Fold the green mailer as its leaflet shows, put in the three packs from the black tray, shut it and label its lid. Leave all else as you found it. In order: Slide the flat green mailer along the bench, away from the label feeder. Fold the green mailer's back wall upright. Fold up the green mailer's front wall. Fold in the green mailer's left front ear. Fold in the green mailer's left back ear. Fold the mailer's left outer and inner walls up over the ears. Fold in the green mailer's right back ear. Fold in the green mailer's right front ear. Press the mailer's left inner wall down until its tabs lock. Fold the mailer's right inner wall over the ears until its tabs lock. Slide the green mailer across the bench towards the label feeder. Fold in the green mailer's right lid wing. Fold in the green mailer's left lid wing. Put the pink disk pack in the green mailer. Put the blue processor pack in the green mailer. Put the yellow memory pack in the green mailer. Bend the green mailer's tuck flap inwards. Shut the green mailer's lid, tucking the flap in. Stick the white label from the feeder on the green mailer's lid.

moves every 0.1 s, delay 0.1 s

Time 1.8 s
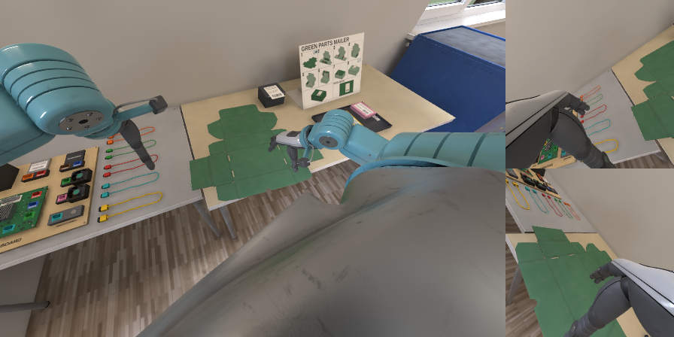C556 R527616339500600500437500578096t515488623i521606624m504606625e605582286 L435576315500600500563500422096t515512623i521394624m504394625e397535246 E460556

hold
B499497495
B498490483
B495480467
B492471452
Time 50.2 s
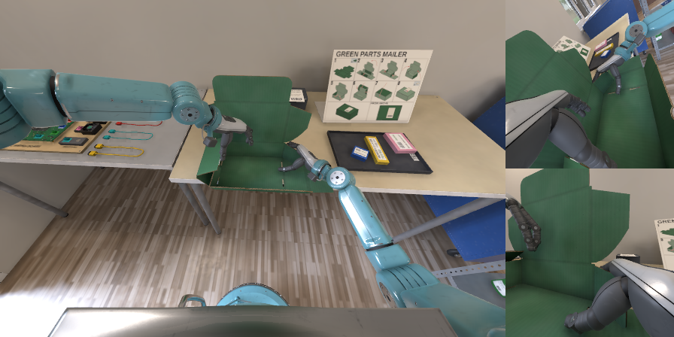C552 R530624358426562527504463593068t523506625i520589625m504589625e581607253 L486596347500600501422501438096t517513623i522395625m504395625e406528297 E500552

L468487490499488494500
L460497489498480490500
L455500485497472486500
L454502480496467483500t500499500
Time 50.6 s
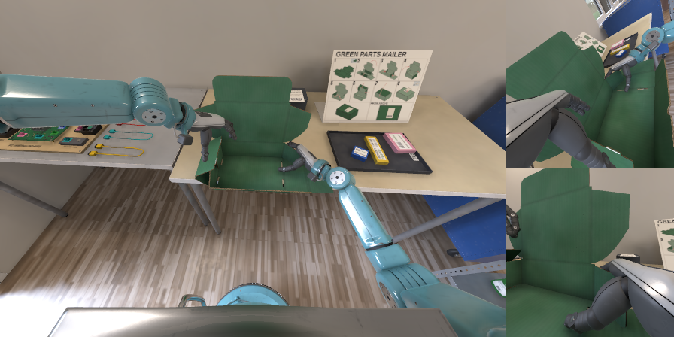C552 R530624358426562527503463593068t523506625i520589625m504589625e581607253 L471593342514599501442509419096t516513623i522395624m504394625e389529286 E500552

L457502477496464481500
L462503477496463481500
L468502479496464481500e474517459
L478501484497473486500
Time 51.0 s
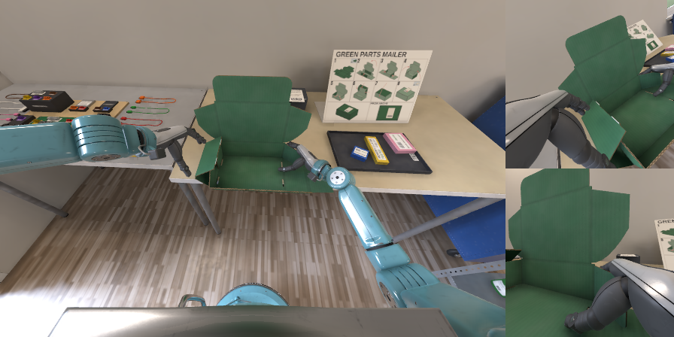C552 R530624358426562527503463593068t523506625i520589625m504589625e581607253 L455593333539592510495513401096t516512623i522395624m504394625e373539266 E500552

L490500493498486493500
hold
hold
hold
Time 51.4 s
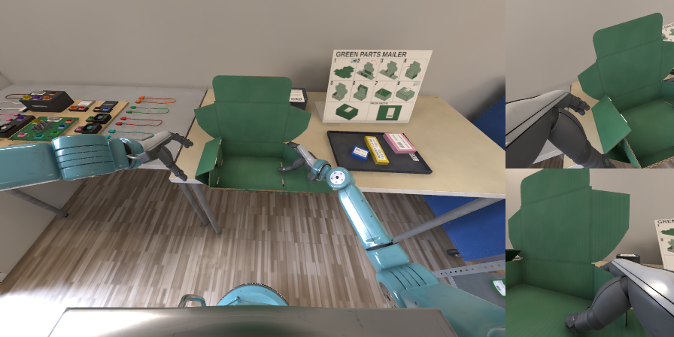C552 R530624358426562527503463593068t523506625i520589625m504589625e581607253 L453593331543589513508511401096t515512623i522395624m504394625e372540263 E500552

L500501500
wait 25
R500504499502500498500 L497527494501488498500
R500504499504500498500 L497551489502475496500
R500504498505500498500 L505550489502470496500
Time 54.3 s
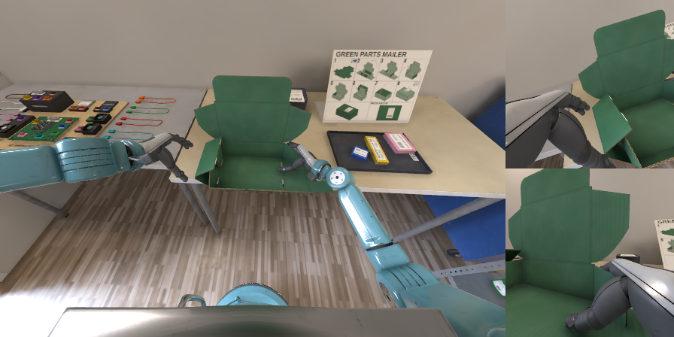C552 R530624358427562528503462593068t524506625i520589625m504589625e581607253 L452601329542589519520511403096t516512623i522395624m504394625e373546265 E500552

R500505498505500498500 L513536493502472496500e529535535
L516524497502476497500
L515516501501482498500
L515507511500493497500
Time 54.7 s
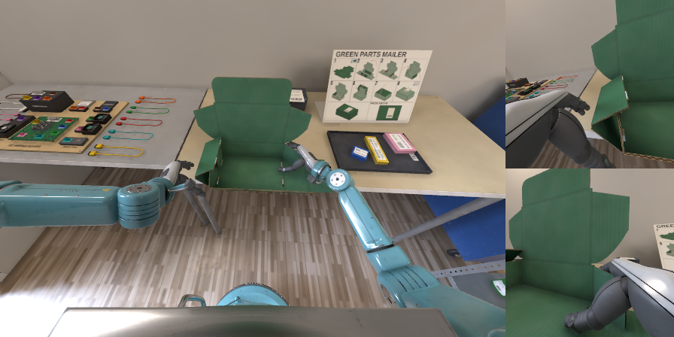C552 R530623358427561530503459591068t525506625i520589625m504589625e581607252 L456614328536586537555512417096t516512623i522395624m504394625e385560278 E500552

L515500522500504495500
L513497524500509495500
L510496520501511497500
L508496516502512498500
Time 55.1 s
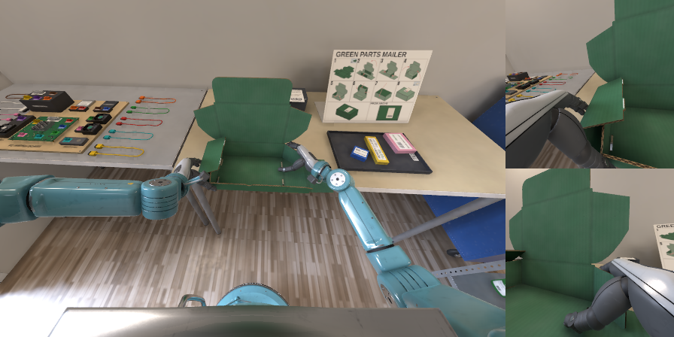C552 R530623358427561530503459591068t525506625i520589625m504589625e581607252 L463615335543583535552509415096t515513623i521395624m504394625e386559280 E500552

L507496512502513499500e496490499
L508495509503515501500i500499500
L509495506505516504500
L510494503507514507500t501499500
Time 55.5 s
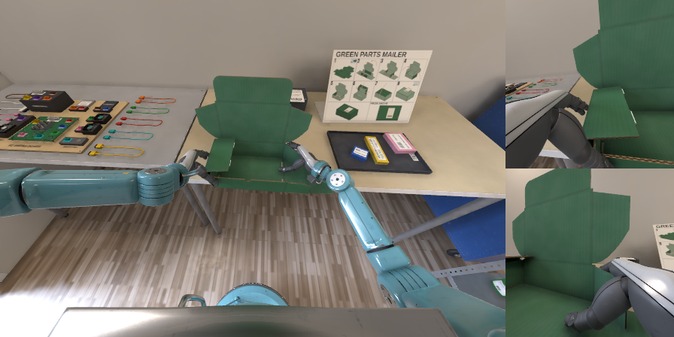C552 R530624358427561531504459591067t525507625i520590625m504589625e581607252 L466613340549582529533512407096t515513622i521393624m504394625e385555279 E500552

L510493501508511510500i501501500
L509495500505508513500
L507498500501504514500t501499500
L505499500500502510500t501498500i501502501e510492512
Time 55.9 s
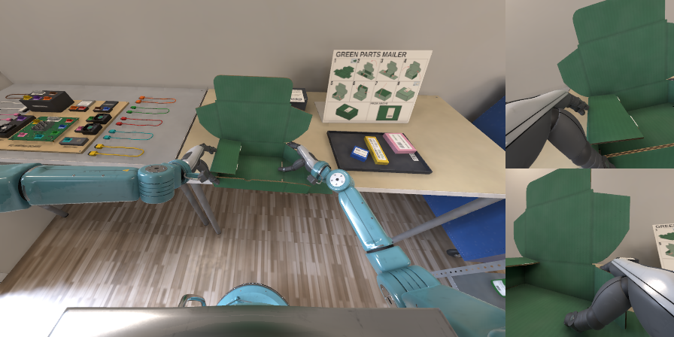C552 R530624358427561531504459591067t525507625i520590625m504589625e581607252 L469610340540587529516525404096t515512622i520393623m504394625e388554283 E500552

Lt501497500
Lt501497501i501503501
Lt501496501i500503500
hold
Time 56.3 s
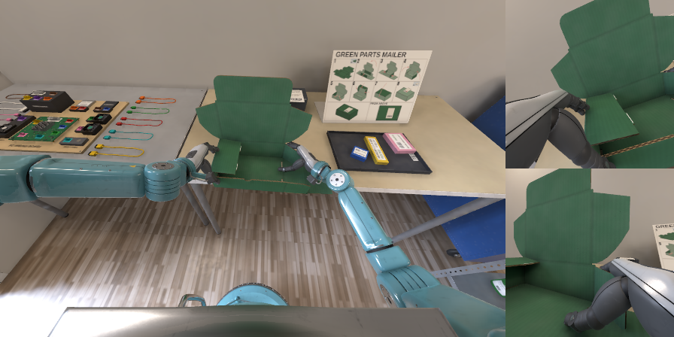C552 R530624358427561531504459591067t525507625i520590625m504589625e581607252 L470610340535589529514526404096t516511622i522394624m504394625e389552285 E500552

Li499504501
Li499506502
Li499508503
Li499508502
